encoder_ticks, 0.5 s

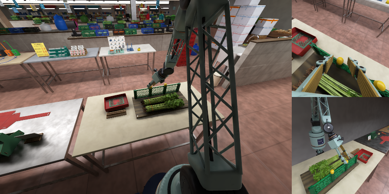R joints 14 41 113 -83 -21 -131, 892 -89 168, 52 23 -82, 41 -91 0, 64. Torso joints 221. Camera 61 189 797, 71 -19 -68, -25 -97 0
2204,2514,3335,1107,1814,562,64,221

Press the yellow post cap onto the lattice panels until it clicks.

2220,2415,3340,837,1799,838,113,221
